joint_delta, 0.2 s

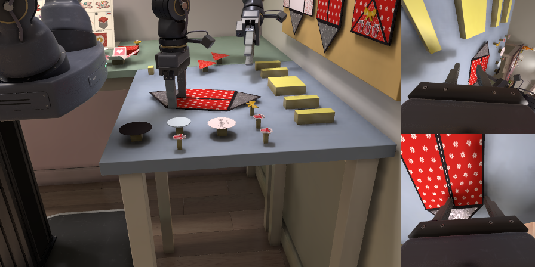R joints -31 51 -15 117 -20 21 56, 376 -74 16, 0 0 -100, -29 -96 0, 76. L joints 14 68 21 57 3 70 -19, 586 81 75, -20 -68 -71, -20 -68 71, 40. Torso joints 534. Camera 399 -920 313, 3 90 -43, 100 -6 -4

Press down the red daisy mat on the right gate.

R503493502500500504497500
